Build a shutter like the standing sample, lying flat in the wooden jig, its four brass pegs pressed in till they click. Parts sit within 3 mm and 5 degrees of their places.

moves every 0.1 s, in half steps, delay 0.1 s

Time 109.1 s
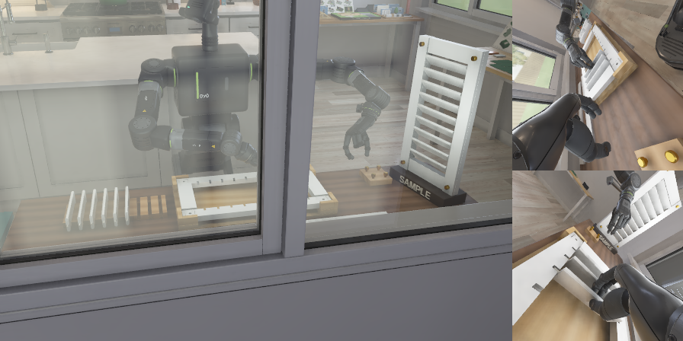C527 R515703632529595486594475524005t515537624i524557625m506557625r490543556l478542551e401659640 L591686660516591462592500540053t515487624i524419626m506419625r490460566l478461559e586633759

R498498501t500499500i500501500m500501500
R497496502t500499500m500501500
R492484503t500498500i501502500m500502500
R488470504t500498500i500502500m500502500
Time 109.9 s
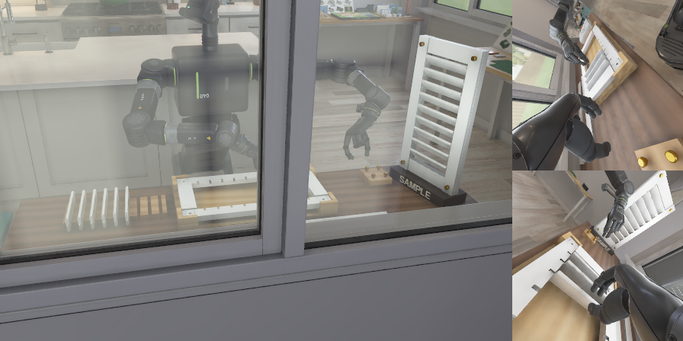C527 R507693630528595486594476524021t515529625i525565625m506565625r490542558l478540553e394654638 L592686660516591461592500540053t515487624i524419626m506419625r490460566l478461559e586633759

R396496478498500507500i499501500r500499507l501498504
R396496478499500506500l500500504
R396496478499500506500r500499503
R397498477499500508500r500500502l500500502e420484518
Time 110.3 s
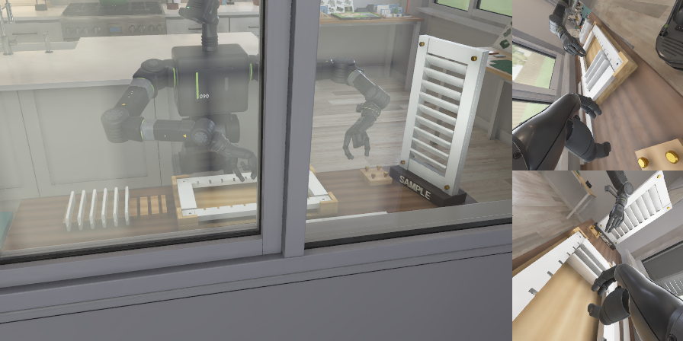C527 R487693626524596485595480524022t515529625i524566625m506565625r490540565l478539558e380652640 L591686660516591461592500540053t515487624i524419626m506419625r490460566l478461559e586633759

R399498479r500500501e423480523
R397498477499500506500
R396498478498500507500
R396498478498500507500
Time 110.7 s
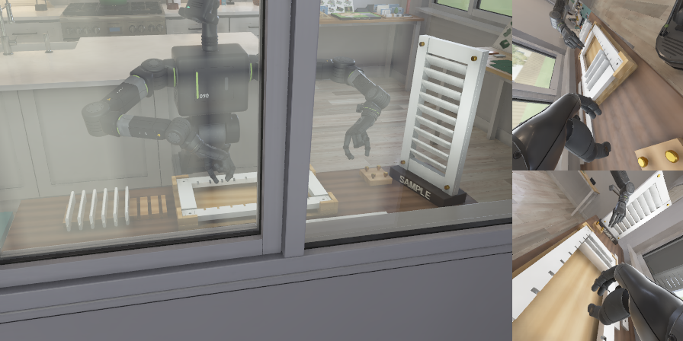C527 R463693621519597483596485524022t515529625i524566625m506565625r490540566l478539559e358648647 L591686660516591462592500540053t515487624i524419626m506419625r490460566l478461559e586633759

R396498478499500506500
R396498475501502507500
R397498477499502508500
R397498477498500507500e447480540
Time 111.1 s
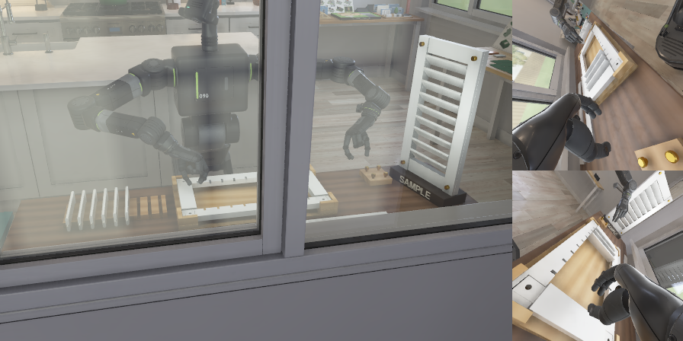C527 R444692617515597483597489523022t515529625i524566625m506565625r490540566l478539559e348646653 L591686661516591461592500540053t515487624i524419626m506419625r490460566l478461559e586633759

R396498478499500506500e450476540
R394496477499500506500
R397498477498500507500
R397500477498500507500
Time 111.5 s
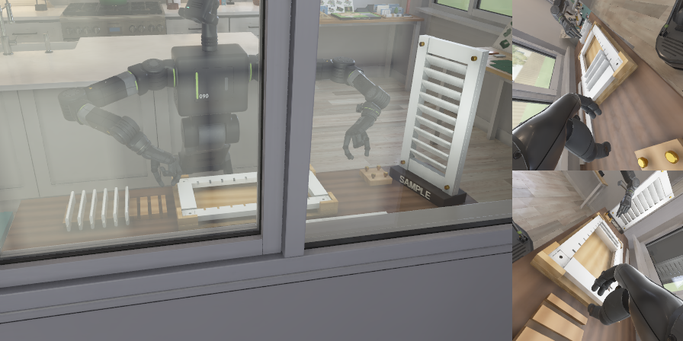C527 R421692612511598481597494523022t515529625i524566625m506565625r490540566l478539559e337642663 L591686661516591461592500540053t515487624i524419626m506419625r490460566l478461559e586633759

R397498477501500507500
R400500477501500507500
R410508480499500506500
R419518482498500504500
